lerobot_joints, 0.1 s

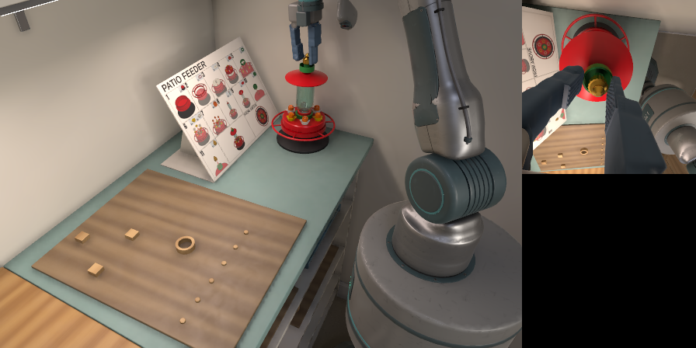R joints 39 27 79 -3 79 -118, 464 -369 272, -11 3 -99, -98 19 11, 34. Torso joints 180. Base. Camera 64 645 694, 39 -69 -61, -88 -48 -1
{"j1.pos": 39.2, "j2.pos": 27.2, "j3.pos": 79.3, "j4.pos": -2.7, "j5.pos": 79.3, "j6.pos": -117.7, "grip.pos": 38, "t1.pos": 179.8, "forward.pos": 0.0, "left.pos": 0.0, "turn_left.pos": 0.0}

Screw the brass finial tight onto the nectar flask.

{"j1.pos": 38.8, "j2.pos": 26.7, "j3.pos": 79.9, "j4.pos": -5.1, "j5.pos": 77.3, "j6.pos": -144.6, "grip.pos": 38, "t1.pos": 179.8, "forward.pos": 0.1, "left.pos": 0.0, "turn_left.pos": 0.0}
